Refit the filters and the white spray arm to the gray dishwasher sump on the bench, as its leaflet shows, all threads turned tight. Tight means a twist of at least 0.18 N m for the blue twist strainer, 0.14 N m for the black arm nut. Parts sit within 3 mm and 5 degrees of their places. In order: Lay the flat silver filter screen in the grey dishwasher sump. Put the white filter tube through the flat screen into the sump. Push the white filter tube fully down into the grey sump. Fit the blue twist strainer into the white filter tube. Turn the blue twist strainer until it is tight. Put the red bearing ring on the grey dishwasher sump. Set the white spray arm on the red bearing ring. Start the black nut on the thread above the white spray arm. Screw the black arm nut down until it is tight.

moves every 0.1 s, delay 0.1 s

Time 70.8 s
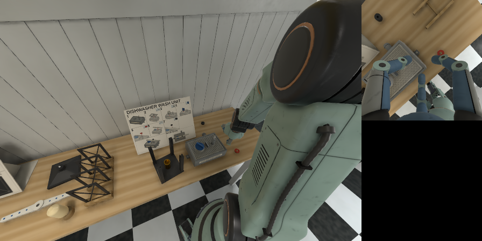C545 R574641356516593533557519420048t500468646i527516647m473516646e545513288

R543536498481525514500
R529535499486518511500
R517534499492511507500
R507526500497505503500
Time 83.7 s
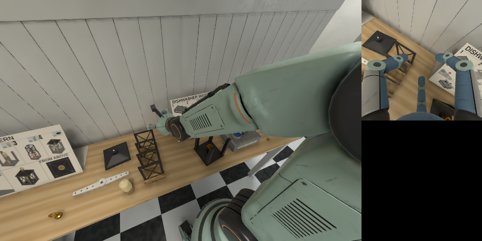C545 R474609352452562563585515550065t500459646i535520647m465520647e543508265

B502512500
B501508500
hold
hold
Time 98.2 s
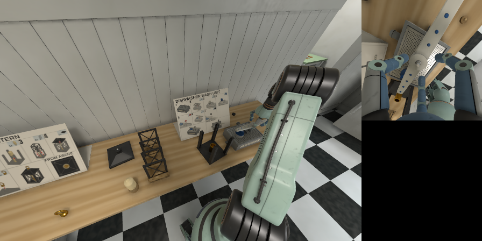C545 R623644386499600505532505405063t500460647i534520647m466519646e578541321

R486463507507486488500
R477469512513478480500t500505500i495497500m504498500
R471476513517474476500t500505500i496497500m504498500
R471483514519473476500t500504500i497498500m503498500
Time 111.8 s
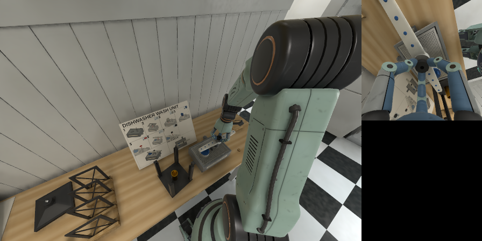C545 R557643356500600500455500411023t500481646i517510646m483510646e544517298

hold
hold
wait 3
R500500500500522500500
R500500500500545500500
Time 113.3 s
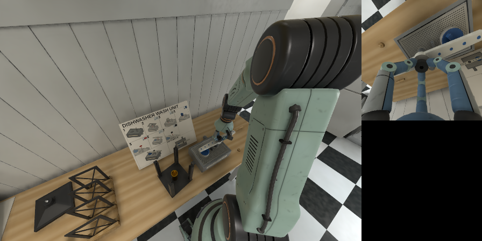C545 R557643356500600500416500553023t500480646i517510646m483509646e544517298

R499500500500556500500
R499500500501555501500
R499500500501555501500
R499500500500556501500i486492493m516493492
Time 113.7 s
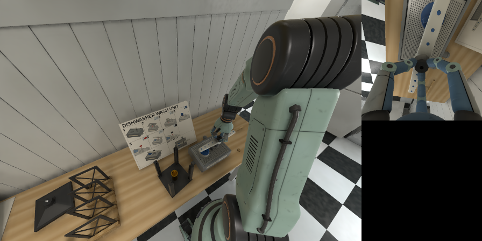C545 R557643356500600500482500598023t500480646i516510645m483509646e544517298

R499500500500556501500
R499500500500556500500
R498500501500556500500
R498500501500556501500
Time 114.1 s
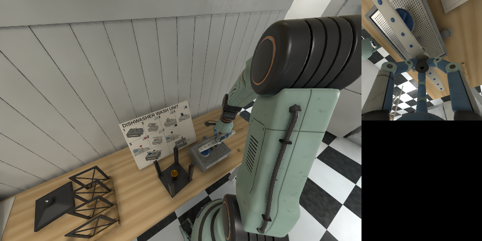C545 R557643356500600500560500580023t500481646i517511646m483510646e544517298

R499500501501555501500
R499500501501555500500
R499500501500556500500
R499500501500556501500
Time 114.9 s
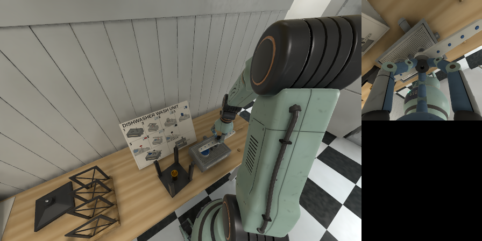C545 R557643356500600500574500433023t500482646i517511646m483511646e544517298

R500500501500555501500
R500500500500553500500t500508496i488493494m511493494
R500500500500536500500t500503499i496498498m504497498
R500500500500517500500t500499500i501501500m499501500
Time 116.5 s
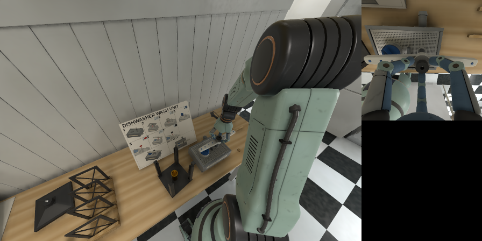C545 R556643356500600500599500513036t500474647i522513646m477513647e544517298

R500500500500445499500
R500500500500445500500
R500500500499445500500
R500499500499445499500
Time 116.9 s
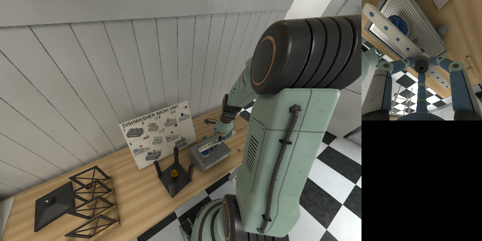C545 R556643356500600500558500581036t500474647i522513646m477513647e544517298

R500499500500445499500
R500500500500444500500
R500500500500445500500
R500500500500445499500
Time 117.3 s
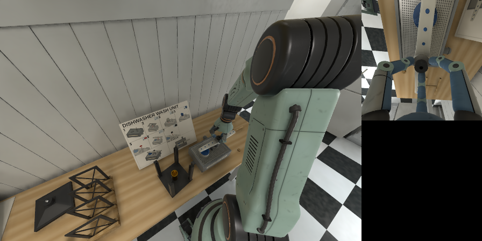C545 R556643356500600500490500599036t500474647i522513646m477513647e544517298

R500500500500445499500
R500500500500444500500
R500500500500445500500
R500500500500445499500
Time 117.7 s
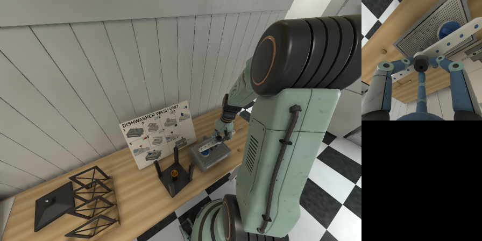C545 R556643356500600500414499552036t500474647i522513646m477513647e544517298

R500500500500445499500
R500500500500445499500
R500500500500445499500
R500500500500445499500t500506500i496498501m505497500
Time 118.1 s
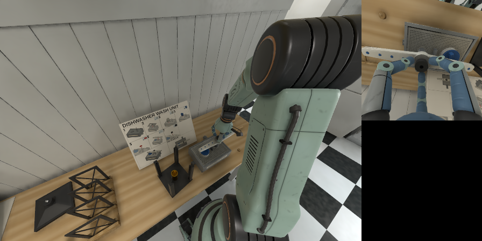C545 R556643356500600500404500472036t500474647i522513646m477513647e544517298

R500499500499445499500
R500499500499448500500t500506500i496498500m505497500
R500500500500465500500t500502499m502499499
R500500500500484500500t500506497i492495496m508496496
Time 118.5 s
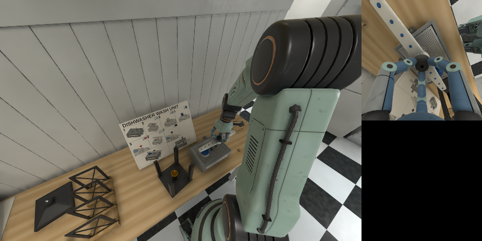C545 R556643356500600500450500413027t500479647i519512647m482510647e544517298

R500500500500494500500t500511495i487490493m513493493
Rt500512495i486490493m513493494
Rt500509496i490491494m509494495
Rm509494496
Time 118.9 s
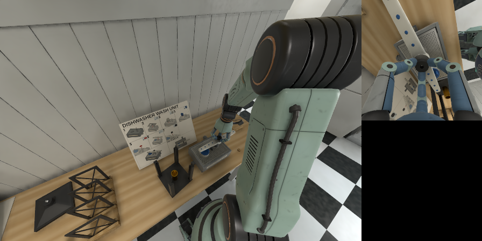C545 R557643356500600500458500409023t500480646i517511646m484510646e544517298

R500500500500504500500i490491495
R500500500500523500500
R500500500500544500500
R500500500500554500500
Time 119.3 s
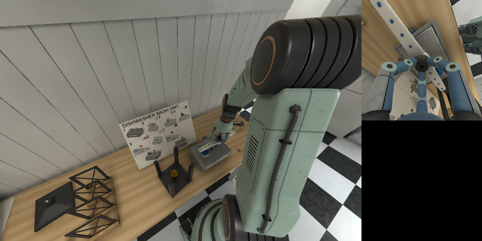C545 R557643356500600500438500422023t500480646i518510646m484510646e544517298

R500500500500556501500t500511496i488492494m509492495
R500500500501556501500t500512495i486491493m511491494
R500500500500556500500t500513494i484490492m512491493
R500500500500555500500
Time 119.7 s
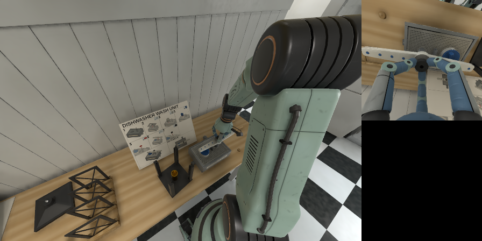C545 R556643356500600500400500492023t500480646i518510646m484510646e544517298

R500500500500556501500m512491493
R500499499500556501500
R499500499500556501500
R499500499500556500500
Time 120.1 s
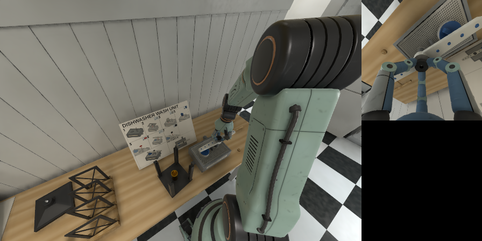C545 R557643356500600500427500569023t500480646i517510646m484509646e544517298

R499499499500556500500
R499500500500556501500
R499500500500556501500i487490492m513490493
R499499499500556500500
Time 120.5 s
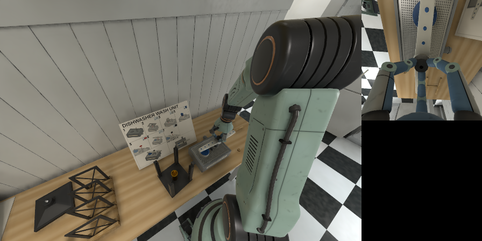C545 R557643356500600500502500600023t500480646i516510646m484509646e544517298

R499499500501555500500
R498500500501555501500
R498499500500555501500
R499499500500556501500
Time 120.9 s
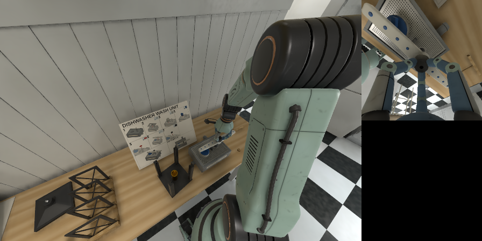C545 R557643356500600500575500566023t500480646i516511646m483509646e544517298

R498500500500556500500t500513494i487488492
R498499500501556500500
R499499501501556500500
R499500501501556501500
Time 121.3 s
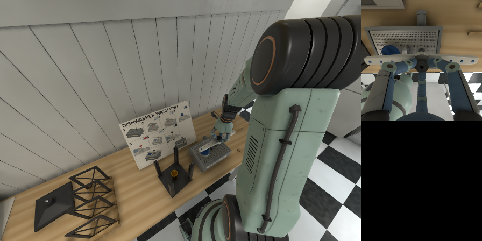C545 R557643356500600500599500489023t500481646i517511646m484510646e544517298

R499499501500556501500
R499499501500556501500
R499500501500556500500
R499499501501556500500
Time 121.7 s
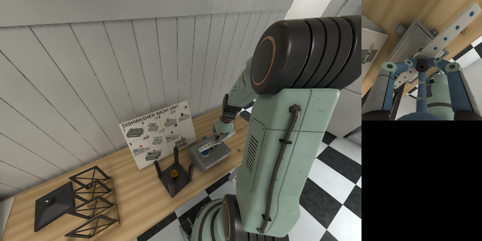C545 R557643356500600500559500419023t500481646i517510646m484510646e544517298

R499499501501552500500t500510496i489491494m509492495
R500499501500536500500t500503498i496497498m503497498
R500499501500516500500t500499500i501501500m499501500
R500500501500503500500t500497500i502502500m497502500
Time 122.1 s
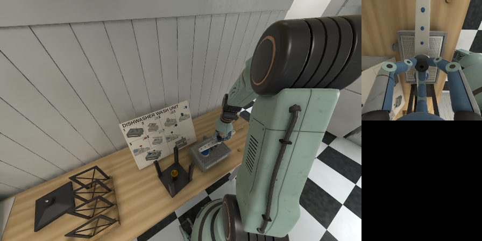C545 R557643356500600500500500400025t500479646i518511647m484510646e544517298

R500500501500493500500t500495500i504502500m495502500
R500500500500473500500t500496500m496501500
R500500500500455500500t500498500
R500500500500447500500i501501500m498501500
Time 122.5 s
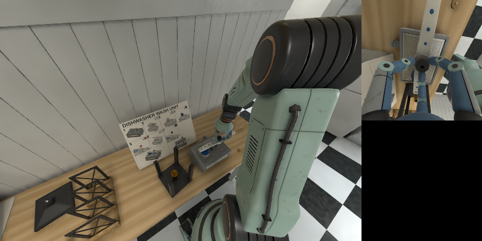C545 R556643356500600500525500403034t500475646i522513647m479513646e544517298

R500500500500445499500t500499500
R500500500500444499500
R500500500500445500500m499500500
R500500500500445500500
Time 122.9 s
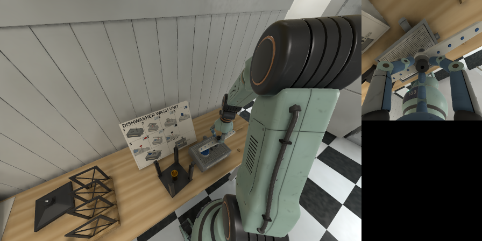C545 R556643356500600500588500453036t500474646i523513647m478513646e544517298

R500500500500445500500
R500500500500445500500
R500500500500446499500
R500500500500445499500
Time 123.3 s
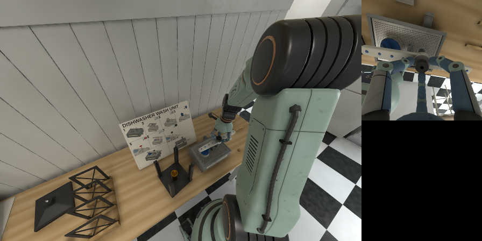C545 R557643356500600500595500532036t500474646i523513647m478513646e544517298

R500500500499445500500
R500500500499445500500
R500500500500445499500
R500500500500445499500
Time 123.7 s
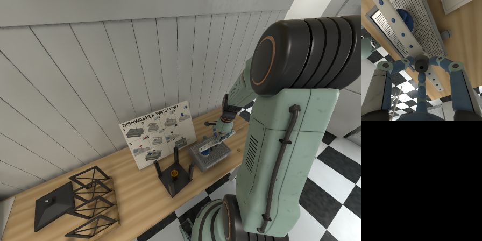C545 R556643356500600500550500587036t500474646i523513647m478513646e544517298

R500500500500445500500
R500500500500445500500
R500500500500444499500
R500500500500445499500
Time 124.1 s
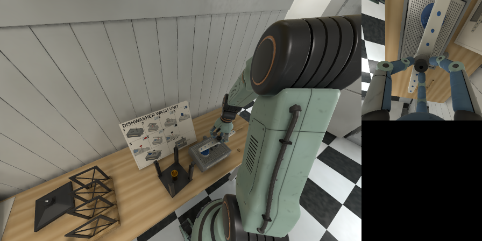C545 R556643356500600500461500592036t500474646i523513647m478513646e544517298

R500500500500446500500
R500500500499445500500
R500500500500445499500
R500500500500444499500
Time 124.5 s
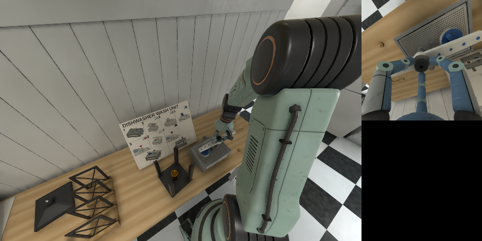C545 R556643356500600500406500534036t500474646i523513647m478513646e544517298

R500500500500444499500
R500500500500445499500
R500500500500446500500t500504500i495497499m503498500
R500500500500445500500i495497499
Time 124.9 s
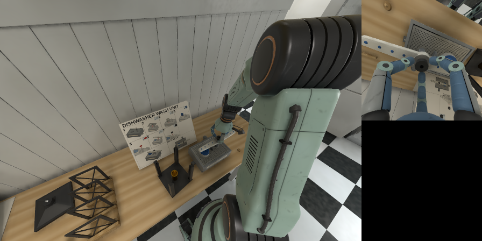C545 R556643356500600500411500454036t500474646i522513647m478513646e544517298

R500500500500449499500t500504500i496497500m503498500
R500500500500465499500t500504500i499499500m504498500
R500500500500483500500t500504500i501500500
R500500500500494500500t500501500i499499500m501499500
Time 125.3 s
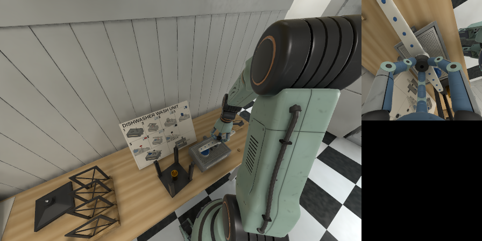C545 R557643356500600500454500411027t500478647i519512647m482511646e544517298

Rt500504498i493496497m504498498
Rt500507497i490493496m508495496
Rt500508496i489493495m509495495
R499500500500504500500t500511495i486492493m512493494
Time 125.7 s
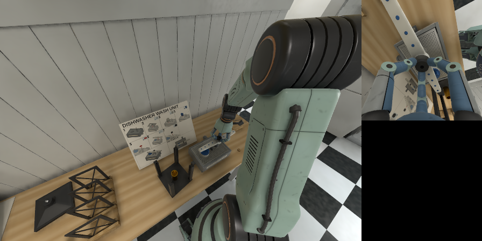C545 R557643356500600500457500410024t500479646i518510646m483509646e544517298

R499500500500523500500t500516492i480489488m518490489
R500500500500544501500t500518491i477488486m520488488
R500499500500554501500t500520490i475487484m522487486
R499499500500556501500t500522488i472486482m524485483
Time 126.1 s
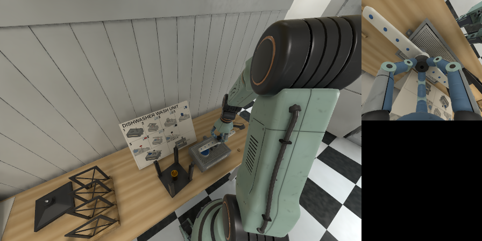C545 R557644356500600500423500436023t500480646i518509646m484509645e544517298

R499499500500556500500
R499499500500556500500m524486484
R499499500500555501500
R499499500500556501500
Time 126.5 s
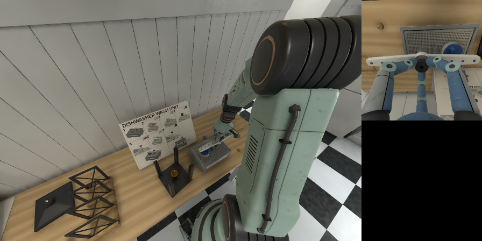C545 R557644356500600500401500514022t500480646i517509646m484509645e544517298

R499499500500556500500
R499499500501556500500
R499499500501556501500i473488483m524485483
R499499500500555501500
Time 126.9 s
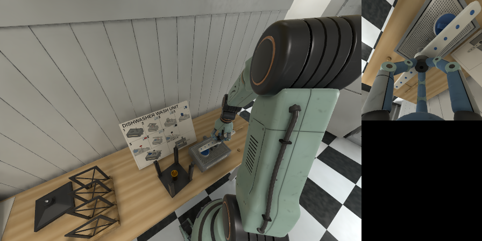C545 R557644356500600500444500583022t500480646i517508645m484509645e544517298

R499499501500555501500
R499499501500556501500
R499499501501556500500
R499499501501556500500
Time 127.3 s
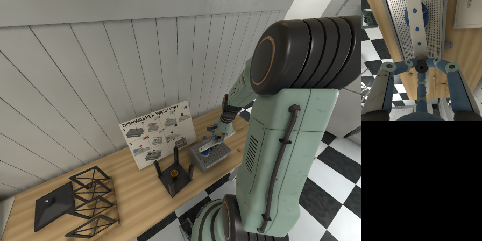C545 R556644356500600500523500597022t500481645i516509645m483509645e544517298

R499499500500555501500
R500499500500555501500m526484483
R500499501500556500500
R500499500501556500500
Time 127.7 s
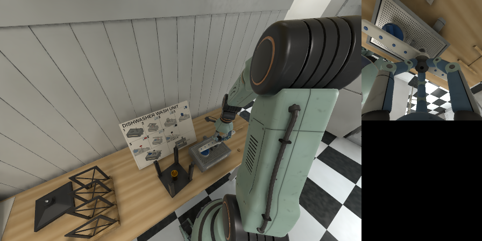C545 R556644356500600500587500549022t500481645i516510645m483509645e544517298

R500499500501556500500
R500499500501556501500
R499499500500555501500
R499499500500556501500
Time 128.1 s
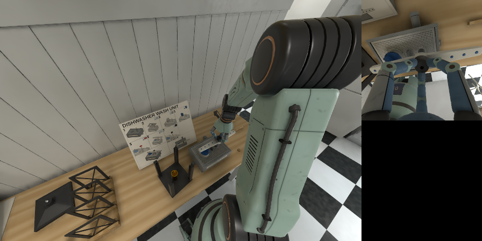C545 R557644356500600500595500469022t500481645i516510646m483509645e544517298

R499499500500556500500
R499499500500556500500
R499499500500556500500
R499499500501552500500t500516492i479490488m520487488
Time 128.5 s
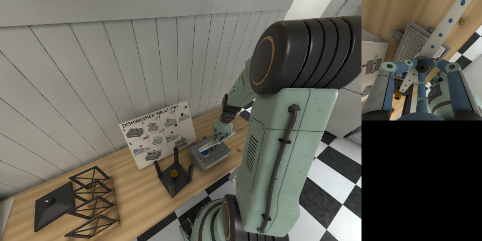C545 R557644356500600500541500409022t500481645i516510646m483509645e544517298

R499499500501535500500t500506498i492496497m507495497
R499499500500517500500t500499500i501500500m499500500
R499499500500503500500t500497500i502501500m497501500
R499500500500493500500t500497499i502502499m496502500
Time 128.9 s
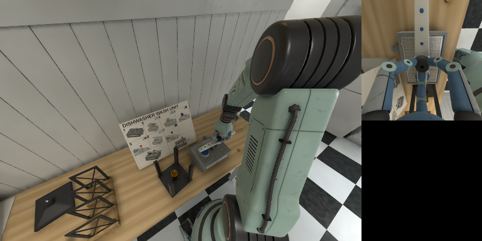C545 R557644356500600500499500400026t500479646i519511647m482510646e544517298

R500500499500475500500
R500500500500458500500
R500500500500451500500t500499500i501501500
R500500500500450500500t500498501i502501501m499501501
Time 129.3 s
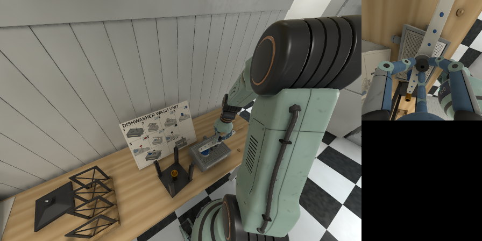C545 R556643356500600500541500409031t500477645i520512646m479512646e544517298

R500500500500449499500
R500500500500449499500m499501500
R500500500500450500500t500499501i501500500
R500500500500450500500m499500500
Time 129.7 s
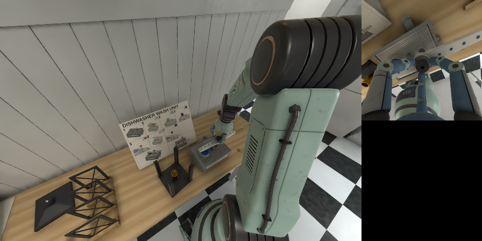C545 R556643356500600500593500462034t500475646i522513647m478513646e544517298

R500500500500450499500t500499500
R500500500500450499500
R500500500499449500500
R500500500499449500500
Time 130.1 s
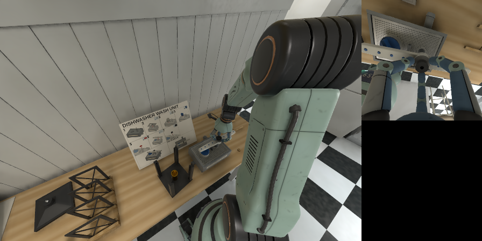C545 R556643356500600501596500526036t500474646i522513646m478513646e544517298

R500500500500450500500
R500500500500450499500t500504500i496498500m504498500
R500500500500449499500
R500500500500452500500t500504500i496498500m504498500
